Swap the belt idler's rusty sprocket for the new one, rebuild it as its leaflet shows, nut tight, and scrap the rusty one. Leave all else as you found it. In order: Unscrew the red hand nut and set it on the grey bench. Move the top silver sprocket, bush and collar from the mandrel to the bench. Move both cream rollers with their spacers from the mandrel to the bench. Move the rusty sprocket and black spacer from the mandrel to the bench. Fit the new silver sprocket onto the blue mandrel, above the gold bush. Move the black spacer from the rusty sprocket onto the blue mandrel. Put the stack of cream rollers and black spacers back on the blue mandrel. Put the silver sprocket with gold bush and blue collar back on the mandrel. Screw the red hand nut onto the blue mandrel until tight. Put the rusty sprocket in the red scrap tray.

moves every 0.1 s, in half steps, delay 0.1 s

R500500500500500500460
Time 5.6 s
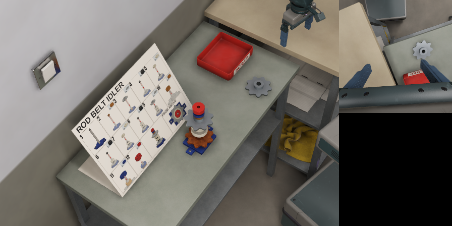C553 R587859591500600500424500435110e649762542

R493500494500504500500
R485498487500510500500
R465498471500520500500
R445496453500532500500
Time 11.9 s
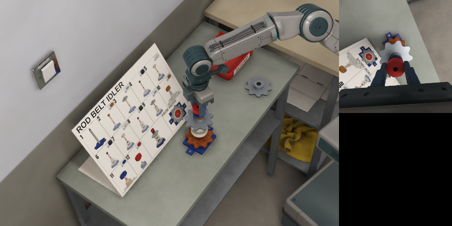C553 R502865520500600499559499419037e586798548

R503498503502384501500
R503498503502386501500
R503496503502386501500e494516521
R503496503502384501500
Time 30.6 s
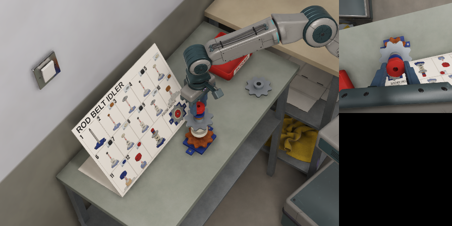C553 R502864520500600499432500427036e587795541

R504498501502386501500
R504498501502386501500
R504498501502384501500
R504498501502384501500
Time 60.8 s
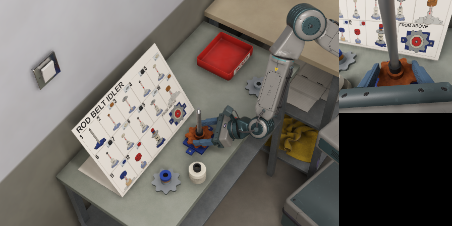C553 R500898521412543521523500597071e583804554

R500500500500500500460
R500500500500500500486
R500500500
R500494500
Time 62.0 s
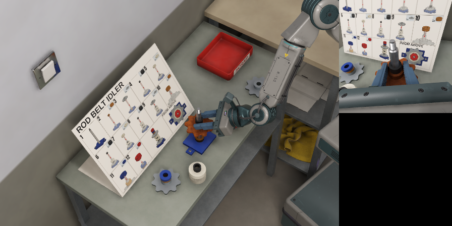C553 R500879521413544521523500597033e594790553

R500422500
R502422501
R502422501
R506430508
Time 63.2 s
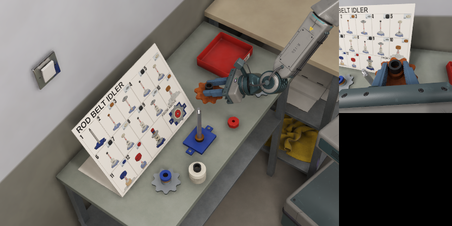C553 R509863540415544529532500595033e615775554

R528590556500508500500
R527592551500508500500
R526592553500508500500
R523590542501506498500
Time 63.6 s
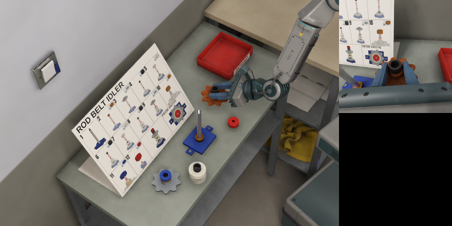C553 R515882552417544534538500593033e605785564

R515584529
R508566515500502500500
R505546505
R502528501
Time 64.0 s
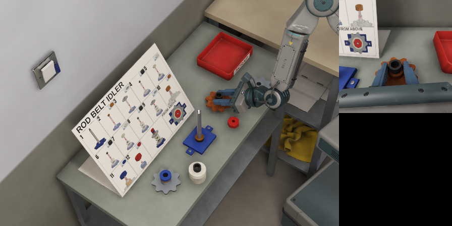C553 R518899559418544536540500591033e596797571

R501518498
R500510500
hold
hold
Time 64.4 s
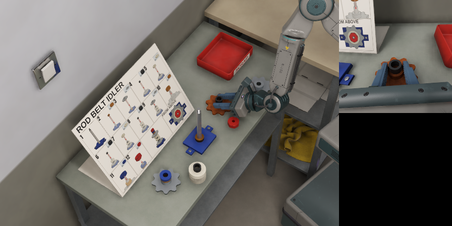C553 R518904559418543537541500591033e593801572

R500500500500500500500
hold
hold
hold
R500498500
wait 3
R500500500500500500523
hold
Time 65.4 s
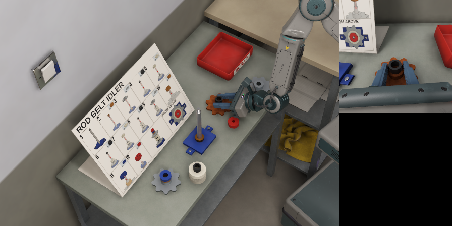C553 R518904559418544537541500591033e593801572

hold
hold
hold
R507496498
R518488495
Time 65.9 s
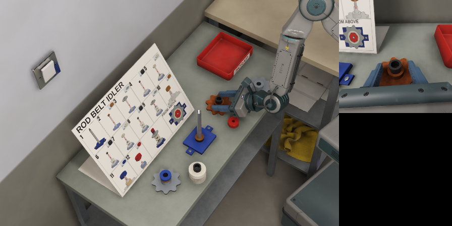C553 R518904559418544537541500591056e593801572

R541478493498508499500
R566472496498520499500
R576474505500530500500
R573484514502536501500
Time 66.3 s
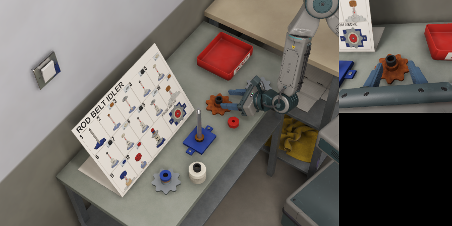C553 R528899558422544544549500587056e595796570

R569492522500540500500
R566492523500540500500
R566492525500540500500e496500491
R568494524500542500500
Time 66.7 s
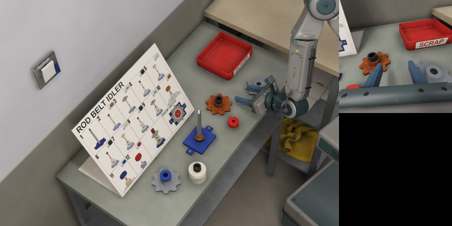C553 R542897562436544563570500571056e596794565

R568496524500542500500
R567494521500540500500
R559494519500536500500
R548496516500528500500
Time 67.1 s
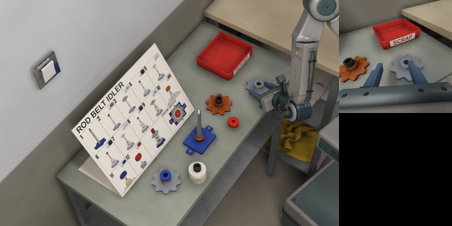C553 R556895567457544579588500548056e595793563

R528498510500518500500
hold
hold
hold
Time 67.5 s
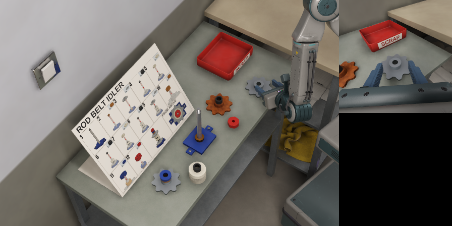C553 R561895569465544583592500538056e595793563

hold
hold
R500502500
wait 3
R496504507
R492512514
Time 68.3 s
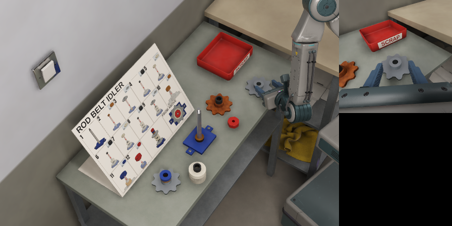C553 R561895569465544583592500538056e595793563

R488522528
R484528535e490526528
R485528537
R487524532
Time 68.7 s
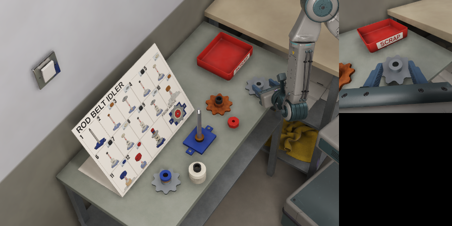C553 R559899574466544583592500538056e593797566

R492518523
R494514515
R496506507500500500500
hold
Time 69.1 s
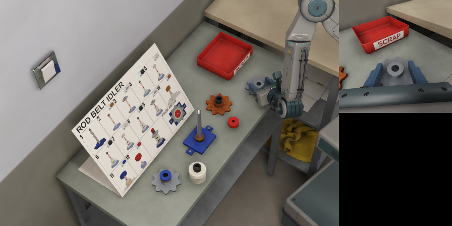C553 R557904579466544583592500538056e592800570

hold
hold
R500500500500500500466
hold
hold
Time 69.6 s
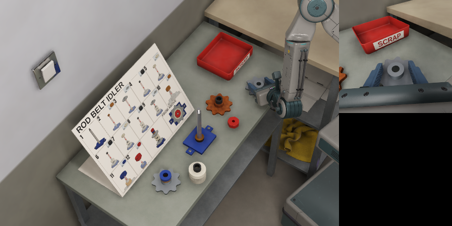C553 R556904579466544583592500538056e592800570

hold
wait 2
R500494500
R500484500
R497462497500498500500
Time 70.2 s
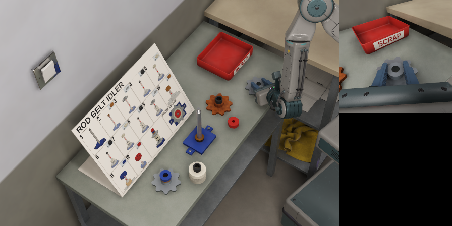C553 R556904579466544583592500538033e592800570

R492440491500496500500
R483424481500492500500e551440481
R471416471502486501500
R456420458502480501500
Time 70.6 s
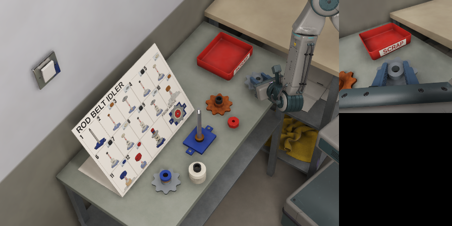C553 R554893577463544582591500541033e600791567

R441426444502472501500
R431432435500468500500
R430436430500468500500
R431440428499468502500e526478480
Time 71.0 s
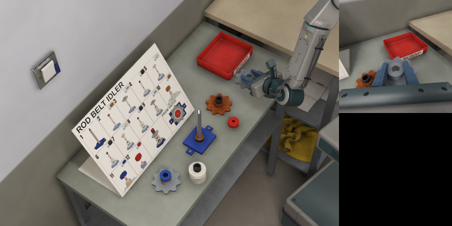C553 R543878566449544574582500557033e609780560

R429440428499466502500
R428438430500466500500
R430438430502466501500
R431442428501466502500
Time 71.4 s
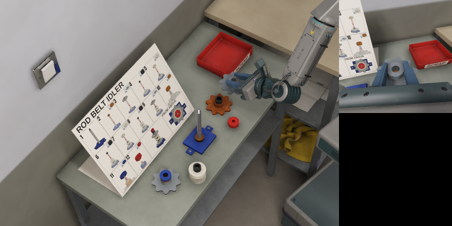C553 R528865551433544560567500575033e615776556

R430446426499464502500e505496497
R426456423500464500500e491506504
R424474422500464500500
R428490425500464500500
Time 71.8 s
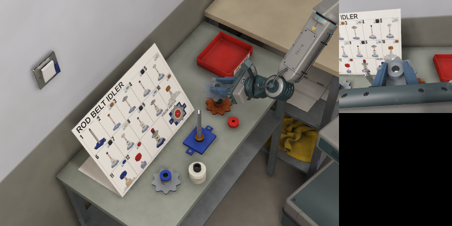C553 R513854536420544541546500589033e616775554

R439500435500470500500
R459508453499478502500
R477516473499486502500
R490516491
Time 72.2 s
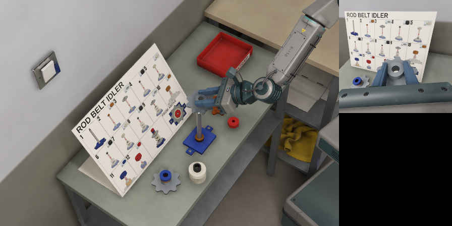C553 R501854522413544523526500597033e609779555

hold
hold
hold
hold
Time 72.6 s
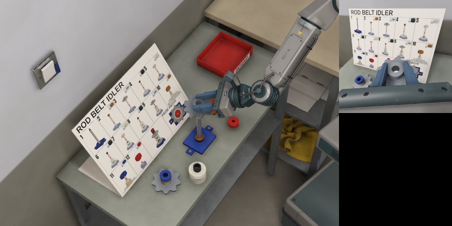C553 R499856521413544521523500597033e606781556

R500508500
R502518501
R502526501
R502528501
R500530500e476522510
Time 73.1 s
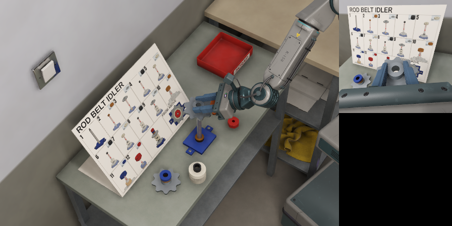C553 R499859521413544521523500597033e605783556

R500534500500504500500
R502544501500512500500
R502556501500520500500
R502564501500524500500
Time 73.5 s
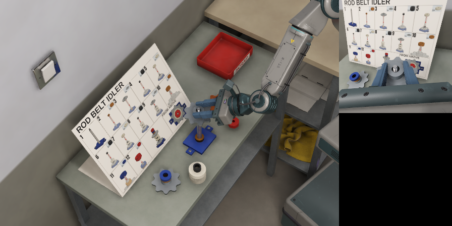C553 R499866521413544523525500597033e599787557

R501564502500526500500
R502564501500526500500e444556476
R502566501500526500500e446560476
R502566501499524502500
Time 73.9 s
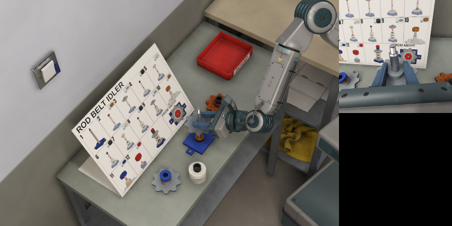C553 R500879521418544538542500591033e587798552

R502562501499522502500
R502552501500520500500
R502540501500514500500
R502526501
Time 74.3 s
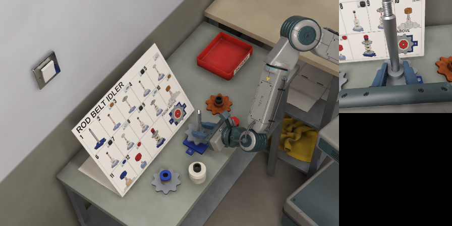C553 R500894521427544553559500581033e578809546

R500518500
hold
hold
R500500500500500500500
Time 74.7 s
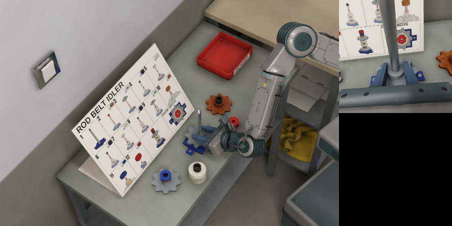C553 R500898521428543555561500580033e576813545

hold
hold
hold
R500500500500500500520
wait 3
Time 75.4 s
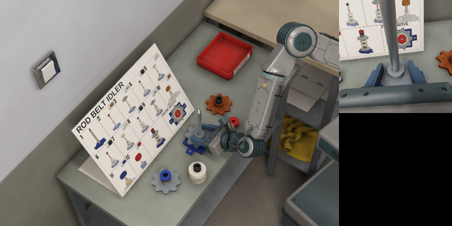C553 R500898521428543555561500580053e576813545

hold
R505496495
R513490489
R533480485
R552474486500498500500
R562476507500494500500
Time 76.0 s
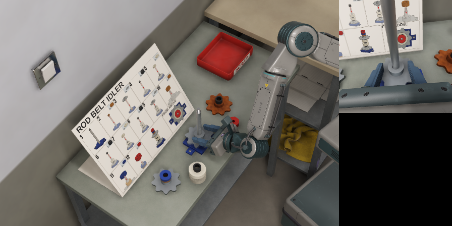C553 R503896519428543555561500580053e577810544

R562482538500490500500e536454541
R556488568498486499500e544456558
R547494584500486500500e549456568
R545498592501486498500e552460567
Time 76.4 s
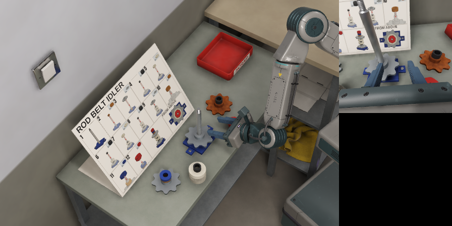C553 R515892526425544549555501584053e585801551

R543500591501486498500e554464565
R542498587500486500500
R538500577500486500500
R527500560500490500500
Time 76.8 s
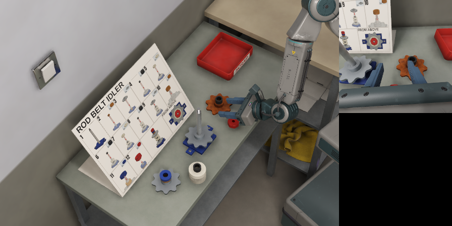C553 R524892545420544541546500589053e596793564

R518500540500494500500
R509500519
hold
R500498500
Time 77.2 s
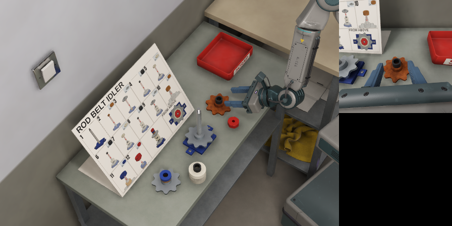C553 R529892554418544537541500591053e602790570

hold
hold
hold
R493506502500500500493
R486512506
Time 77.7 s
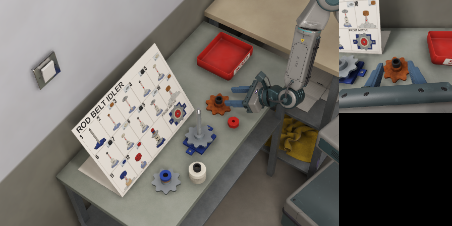C553 R529891554418544537541500591053e602790570

R473522513
R466530517
R465530515
R471526515
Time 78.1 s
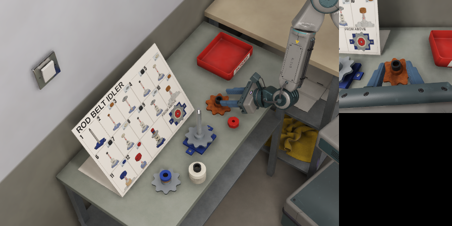C553 R525895556418544537541500591046e599795572

R478518510
R485512508
R493506504
R498502501
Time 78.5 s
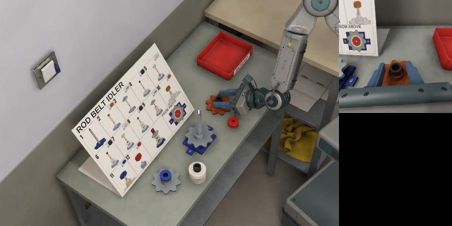C553 R519900558418544537541500591046e595799574

hold
hold
R500500500500500500472
hold
hold
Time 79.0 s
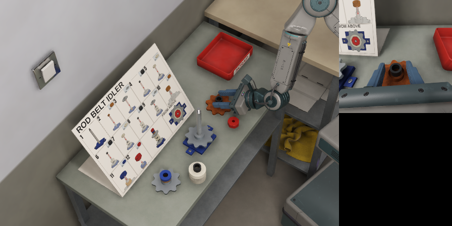C553 R518900558418544537541500591035e595800574

hold
R500492500
R500482500
R499462496e523472494
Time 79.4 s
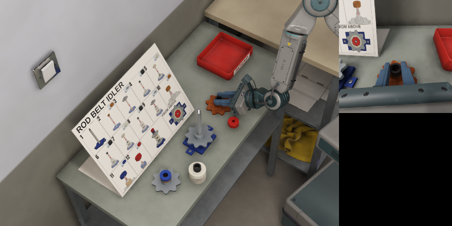C553 R518899558418544537541500591024e595799574

R497442489500498500500
R488424476500496500500
R480416459500494500500
R471416440500492500500
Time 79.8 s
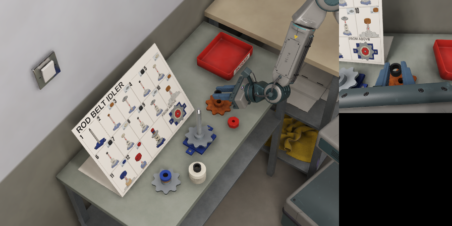C553 R516887555417544535539500592024e602791570

R464422428500490500500
R462428421500488500500
R461430418500488500500
R460430420500488500500e510482465
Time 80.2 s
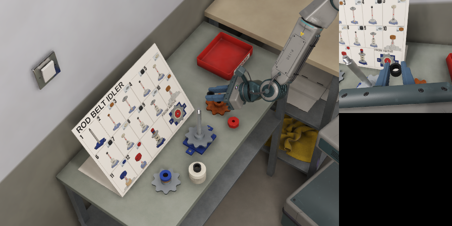C553 R509871540415544529532500595024e608782560

R462432423500488500500
R465442432499490502500
R473456442499492502500
R482476462500494500500
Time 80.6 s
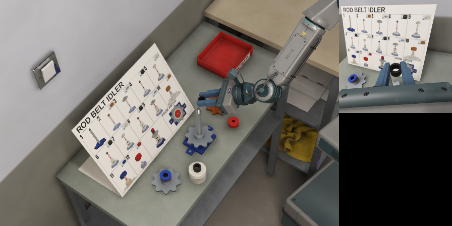C553 R502858524413544523525500597024e609778553

R491500481
R496512493
hold
hold
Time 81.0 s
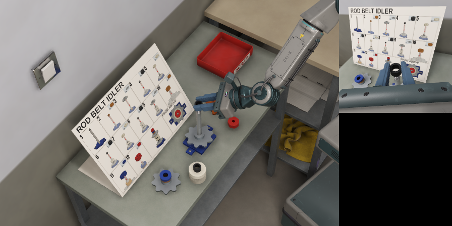C553 R500858520413544521523500597024e608779551

hold
hold
R500510500
R502520501
R500528500
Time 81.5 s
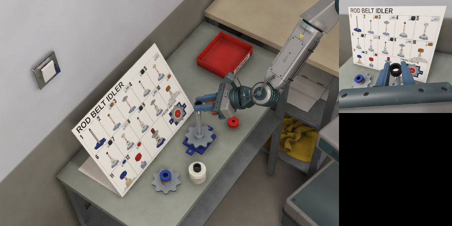C553 R500858520413544521523500597024e607779551

R499530502
R502534501
R502538501
R500550500
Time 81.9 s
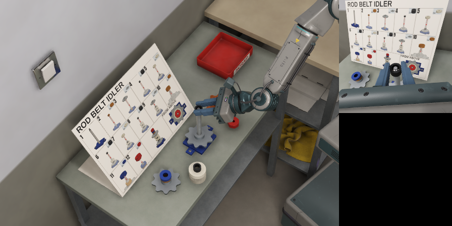C553 R500865521413544521523500597024e603782552

R500562500
R500568500e456544515
R500568500e456548515
R500568500
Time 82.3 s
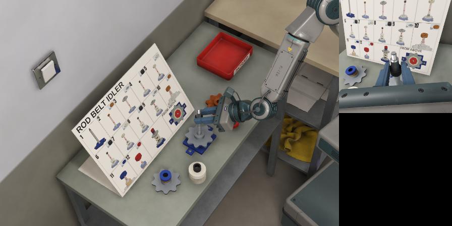C553 R500877520413544521523500597024e595790554

R501566498
R501556498
R500546500
R502530501
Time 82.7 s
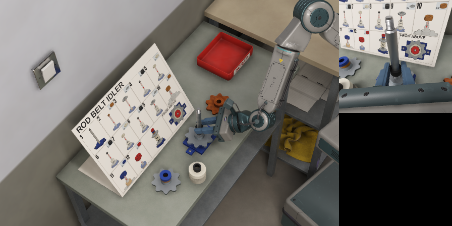C553 R500889520413544521523500597024e587799556

R502520501
hold
hold
R500502500500500500540
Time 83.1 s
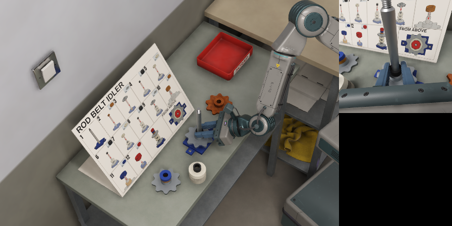C553 R500894520412544521523500597024e585802556

R500502500500500500540
R500500500500500500532
hold
hold
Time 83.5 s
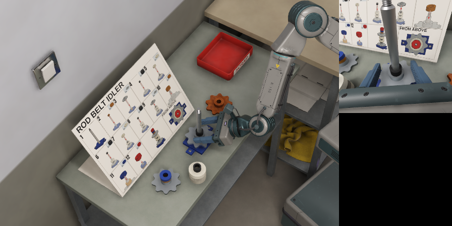C553 R500895520412544521523500597066e585803556

hold
R502498501
R509490498
R519482491
R534474468500494500500
